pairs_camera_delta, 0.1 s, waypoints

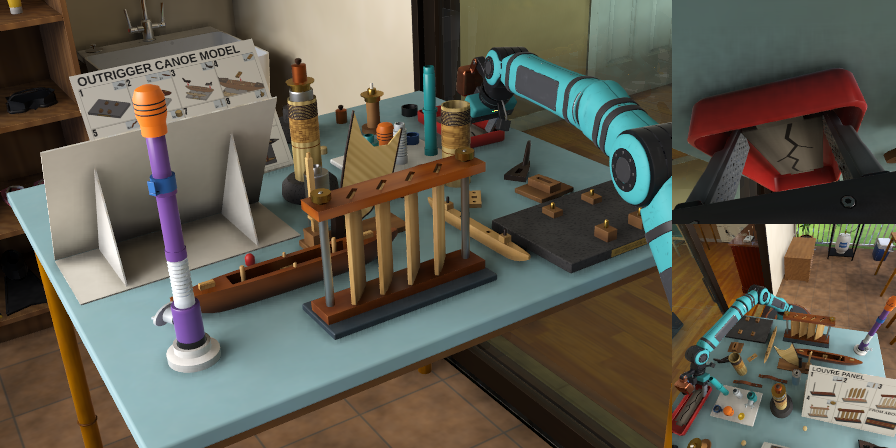R 326 -216 1993, -17 52 84, -92 23 -33, 65. Camera 724, -7 -90 -44

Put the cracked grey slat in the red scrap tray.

position x=+0 y=+2 z=+1 grip=+7
